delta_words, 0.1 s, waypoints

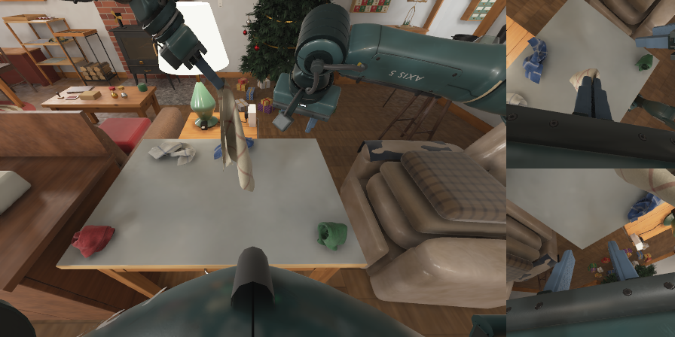R 104 237 389, 7 87 49, -93 -12 34, 50. L -82 159 436, 51 82 25, 43 0 -90, 2. Base. Head 0 45. Camera 1320, 0 71 71, 100 0 0

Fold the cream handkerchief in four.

R down 11 near 3 tipnear 3 cw 4 tipleft 7 L right 0 open 1 B500501500 E500501
